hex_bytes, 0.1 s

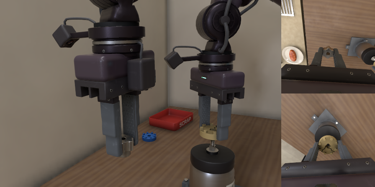R 141 185 455, 0 100 0, -32 0 95, 50. L -29 138 305, 0 100 0, 54 0 84, 28. Base. Camera 358, -1 23 97, 100 3 0

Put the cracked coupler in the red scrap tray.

7C28E87C9800800800A317FD7FB801800800800FE5800800800
